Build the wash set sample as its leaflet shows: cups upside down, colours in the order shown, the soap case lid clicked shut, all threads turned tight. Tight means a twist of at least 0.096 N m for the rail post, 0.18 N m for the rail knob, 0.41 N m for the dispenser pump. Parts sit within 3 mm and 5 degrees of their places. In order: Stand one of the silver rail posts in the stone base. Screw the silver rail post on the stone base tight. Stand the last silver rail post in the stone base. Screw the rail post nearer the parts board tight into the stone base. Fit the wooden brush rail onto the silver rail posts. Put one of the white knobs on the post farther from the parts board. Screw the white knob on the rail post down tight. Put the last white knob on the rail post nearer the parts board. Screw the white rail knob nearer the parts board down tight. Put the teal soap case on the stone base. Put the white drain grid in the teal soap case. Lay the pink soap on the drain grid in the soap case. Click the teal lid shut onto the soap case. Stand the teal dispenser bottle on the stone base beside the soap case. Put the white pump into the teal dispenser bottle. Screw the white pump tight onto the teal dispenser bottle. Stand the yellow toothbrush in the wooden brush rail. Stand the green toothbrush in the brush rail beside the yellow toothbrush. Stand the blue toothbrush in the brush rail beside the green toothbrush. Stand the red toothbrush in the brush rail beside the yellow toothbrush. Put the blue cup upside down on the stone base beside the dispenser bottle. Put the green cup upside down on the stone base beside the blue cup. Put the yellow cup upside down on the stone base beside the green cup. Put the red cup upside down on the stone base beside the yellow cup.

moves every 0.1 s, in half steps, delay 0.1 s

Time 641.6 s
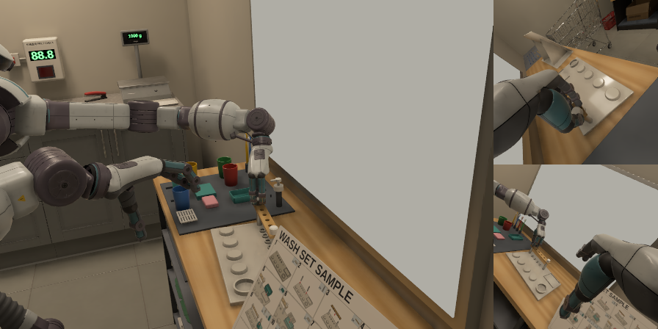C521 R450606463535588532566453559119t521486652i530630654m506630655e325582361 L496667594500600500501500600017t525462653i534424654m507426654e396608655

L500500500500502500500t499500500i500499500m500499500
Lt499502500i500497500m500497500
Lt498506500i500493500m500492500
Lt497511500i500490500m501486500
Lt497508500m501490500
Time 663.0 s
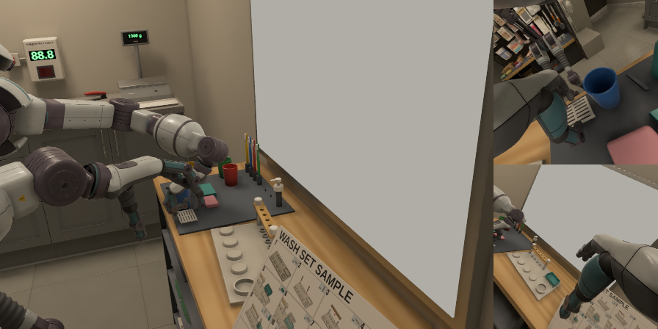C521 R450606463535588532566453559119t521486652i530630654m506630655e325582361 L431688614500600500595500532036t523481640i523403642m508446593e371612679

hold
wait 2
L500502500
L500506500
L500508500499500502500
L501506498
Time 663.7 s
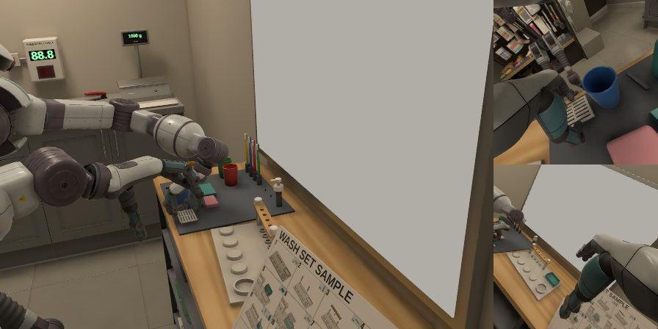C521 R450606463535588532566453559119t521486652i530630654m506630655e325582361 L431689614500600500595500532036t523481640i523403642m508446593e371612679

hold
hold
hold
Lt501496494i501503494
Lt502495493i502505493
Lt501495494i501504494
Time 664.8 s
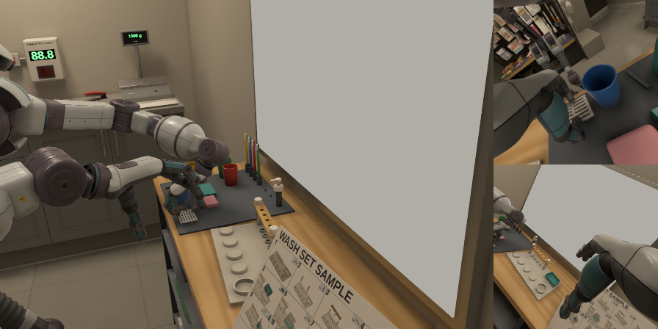C521 R450606463535588532566453559119t521486652i530630654m506630655e325582361 L431689614500600500595500532024t524473634i525413635m508446593e371613679

Lt500495500i501505500
Li500505500
Lt500496499i500505500
Li501505500
Lt500497500i501505500
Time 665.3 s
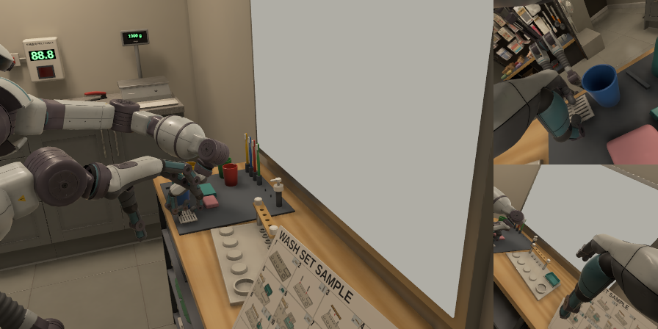C521 R450606463535588532566453559119t521486652i530630654m506630655e325582361 L431689614500600500595500532014t524467633i526421635m508446593e371613679

Lt500497500i501505500
Lt500496500i500505500
Lt499496500i500505500
Lt499496500i500505500
Lt500496500i501505500
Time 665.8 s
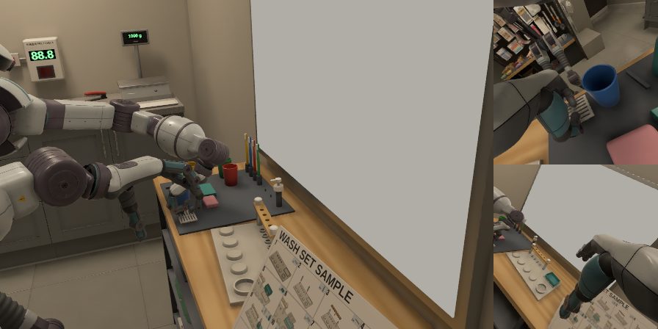C521 R450606463535588532566453559119t521486652i530630654m506630655e325582361 L431689614500600500595500532005t524462633i527428635m508446593e371613679

Lt500496500i500505500
Lt500495500i500504500
Lt500495500i500503500
Lt500495500
L500496500t500495500i500501500
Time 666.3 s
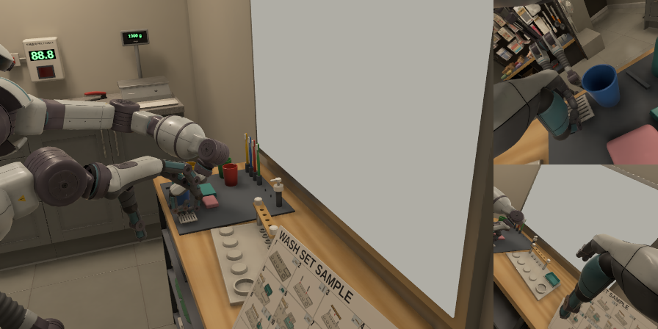C521 R450606463535588532566453559119t521486652i530630654m506630655e325582361 L431689614500600500595500532000t524456633i528434636m508446593e371613679

L499486502t500495500
L500470500500498500500t500495500
L501456498500496500500t500499499i500502499m500500499e502478505
L506438494499492502500t501499498m500500497e504472505
L511418488497484505500t501499498m500501496e507470504
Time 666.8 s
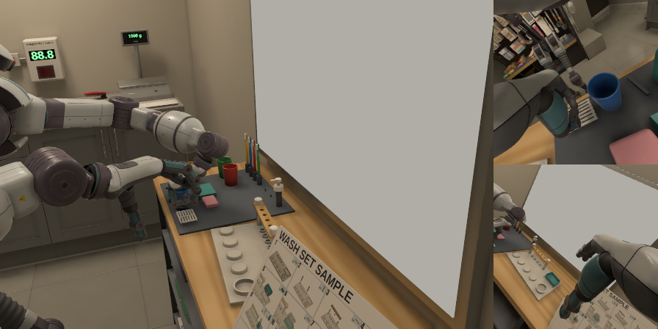C521 R450606463535588532566453559119t521486652i530630654m506630655e325582361 L431682614500600500594500534000t524452634i528434636m508446593e371610680

L515406481498476508500m500500496e512470499
L521402477497470510500m500500496e513470498
L526408473497468510500e514472494
L529424468497466510500m500500498e519480490
L533440463496464512500e517486489
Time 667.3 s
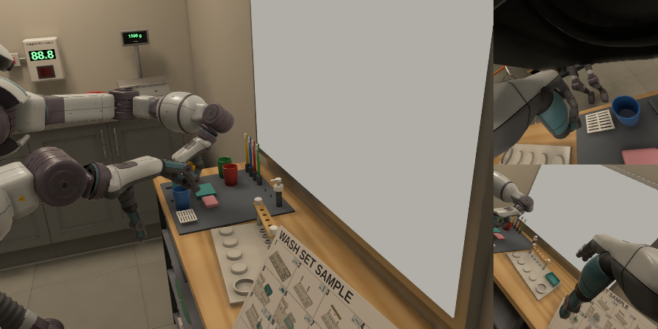C521 R450606463535588532566453559119t521486652i530630654m506630655e325582361 L436657607493600497582507556000t524452633i528435636m509446587e373602680

L534460462496462512500e518494487
L537476461495462509500e516500488
L538490459495464509500m500500499e516506486
L539498457495464509500e514506487
L539502457495464509500
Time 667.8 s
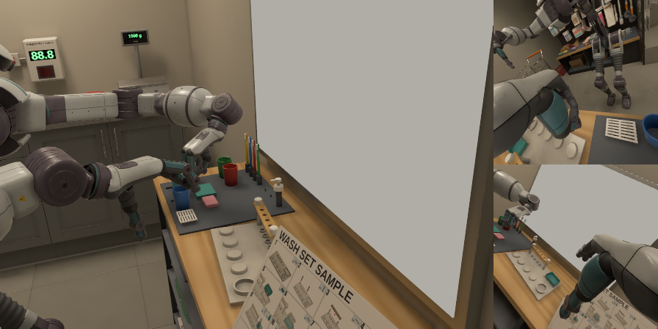C521 R450606463535588532566453559119t521486652i530630654m506630655e325582361 L446649596485598491557516580000t524452633i528435636m509446586e379600676

L539502457497462510500
L537504456497462510500
L539504457495464509500
L539504457495464509500e506506492
L539502457496462507500
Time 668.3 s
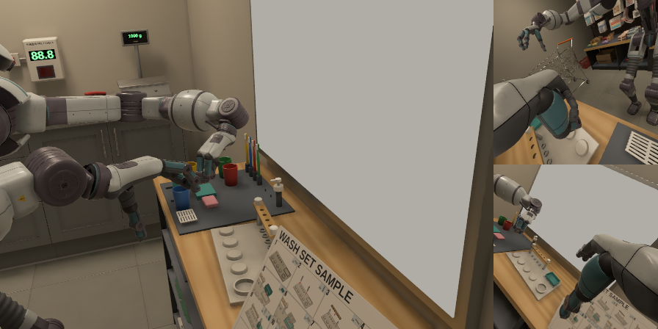C521 R450606463535588532566453559119t521486652i530630654m506630655e325582361 L456649584479596483525523594000t524452633i528435636m509446585e383603672

L539502457496462507500
L537504456495462509500
L537504456495462509500
L537502456496464507500e505500496
L538502459496464507500e504496497
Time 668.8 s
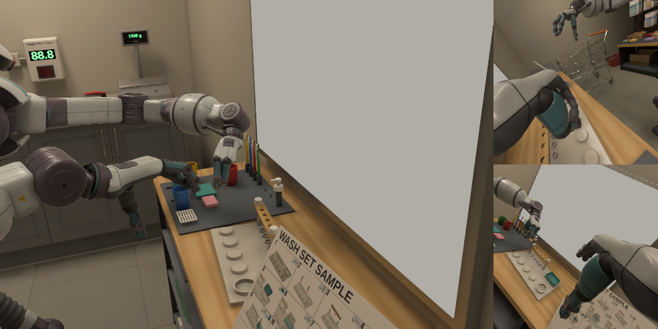C521 R450606463535588532566453559119t521486652i530630654m506630655e325582361 L466649572478594473490525596000t524452633i528435636m509446585e385605669

L538502459496462507500e504496497
L537504456498462508500
L537502456498462508500
L537504456496462507500
L537502456496462507500
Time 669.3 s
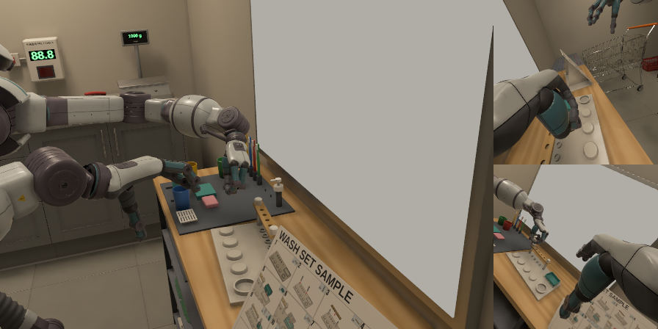C521 R450606463535588532566453559119t521486652i530630654m506630655e325582361 L476649560480591464456524586000t524452633i528435636m509446585e387603667

L537502456496462507500e514478491
L537502456496462507500e517468489
L534502457498462508500
L535502455498462508500
L537502456498462508500
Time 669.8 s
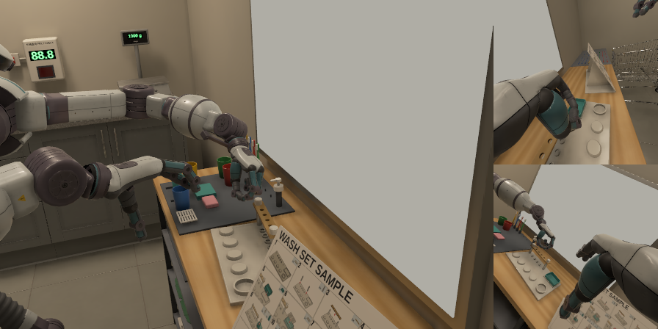C521 R450606463535588532566453559119t521486652i530630654m506630655e325582361 L486649548485588456427521565000t524452633i528435636m509446585e392596664

L535502455498464508500e529434470
L535502455498464508500e535418460
L535502455499462506500t500499499e534410453
L533500459499464506500e530426452
L533500459499466506500e531460451
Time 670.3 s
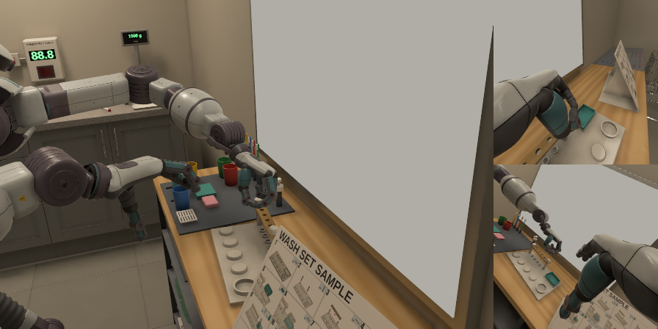C521 R450606463535588532566453559119t521486652i530630654m506630655e325582361 L496649536493586450408514536000t524452633i528435636m509446585e400579655

L535504460498464508500
L538510459498462508500
L537520461498462508500
L531538462498464508500
L526554468499466506500
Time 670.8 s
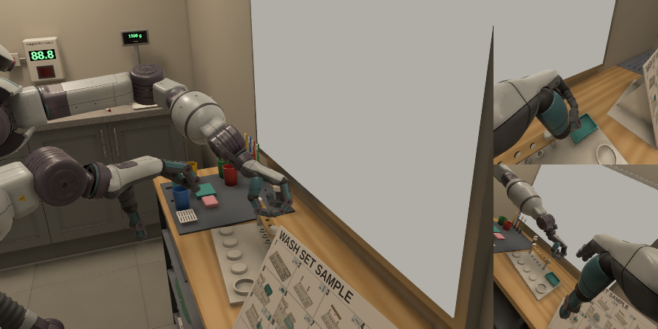C521 R450606463535588531566453559119t521486652i530630654m506630655e325582361 L506652525502585447400505504000t524452633i528435635m509446585e408577642

L520560475500470504500e519554460
L512556482500478504500e512544468
L508548489501484503500e508538477
L504548493500488500500e505538482
L503550495500492500500e504536484
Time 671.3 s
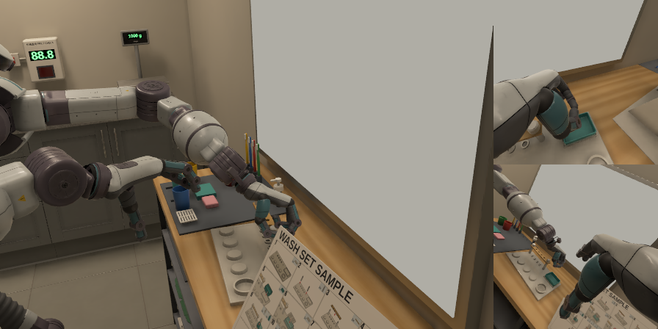C521 R450606463535588532566453559119t521486652i530630654m506630655e325582361 L510666519509585447401500483000t524452633i528435635m509446585e412590633

L504542497500494500500t500497500e502530488
L501534498
L501516498
Lt501499499
hold
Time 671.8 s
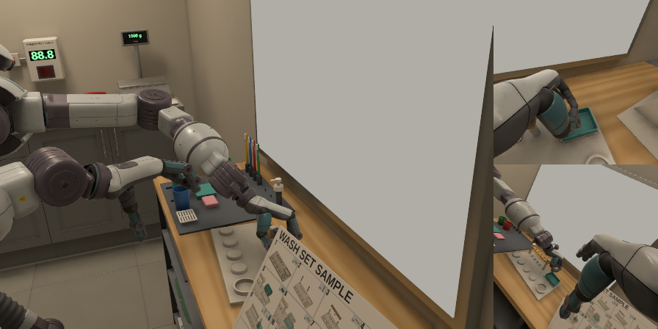C521 R450606463535588532566453559119t521486652i530630654m506630655e325582361 L511674519510584448402500480000t524452633i528435636m509446585e412597630

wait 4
L500490500t500499500i500500499
L499478502t499509504i499489504m500500503
L496462503t498521507i496475507m500498504
L495454504502500501500t497525506i495470506m500499505e501464507
L494456506t498520504m500500505e501462507
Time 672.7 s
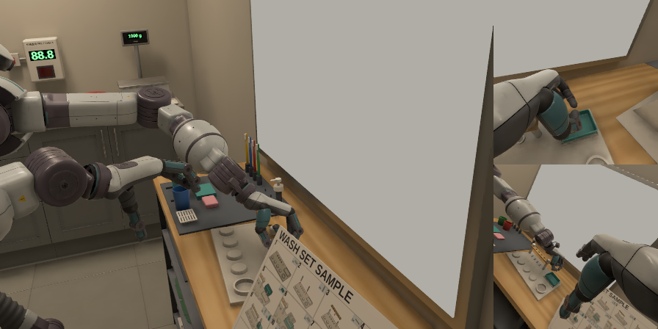C521 R450606463535588532566453559119t521486652i530630654m506630655e325582361 L510670519511584448402500480006t523461637i526423640m509446588e412595631

L493460510504500502500i499491500
L482462520505498503500t500504501
L472458535505498503500t501501500
L452472556508498502500e473462556
L440484574512498504500t501500500e464462567
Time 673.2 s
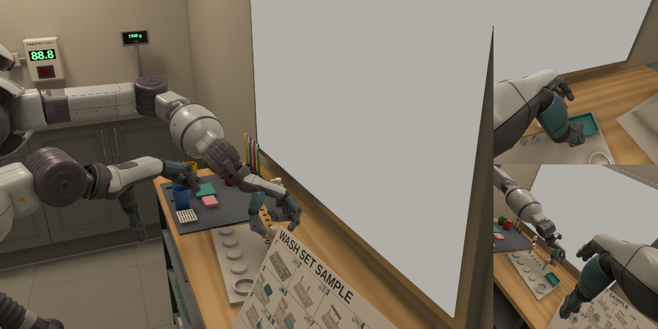C521 R450607463535588532566453559119t521486652i530630654m506630655e325582361 L506658524510586451402499478036t522481641i523403642m509446593e410585637

L432494584513498505500e461470570
L430500585513498505500e456472570
L430500585513498505500e453472568
L431498583515498506500e449468566
L430504585514498508500e448476563
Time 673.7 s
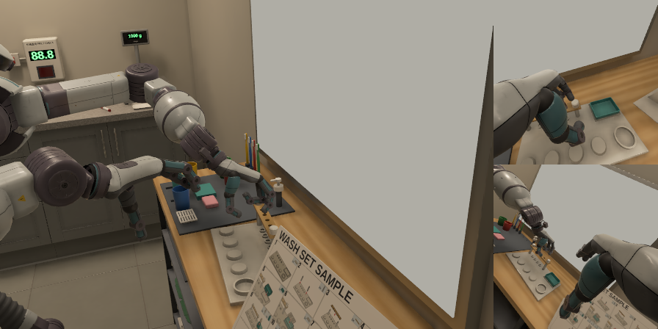C521 R450606463535588532566453559119t521486652i530630654m506630655e325582361 L489656546510591461403500476036t523480641i523403642m509446593e399577656

L432500586513498505500e444474563
L429506587515498506500e444482558
L432496586515498506500e440478557
L427502586514498508500e436480556
L430498585513498505500e433484553
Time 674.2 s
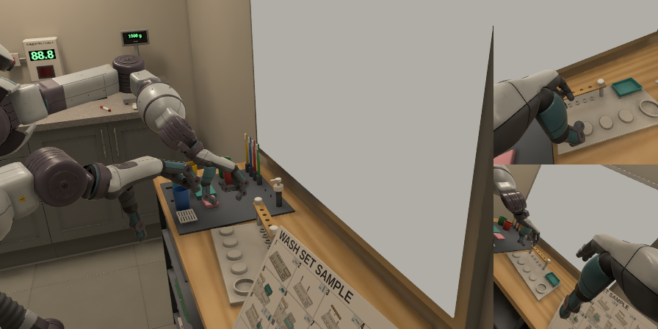C521 R450607463535588532566453559119t521486652i530630654m506630655e325582361 L469656569507596473404499473036t523480641i523403642m509446593e383572673

L430502585515498506500e432490552
L432502586515498506500e428488550
L430502585512498507500e422490549
L430504585513496505500e421494546
L430516585515496506500e424504541
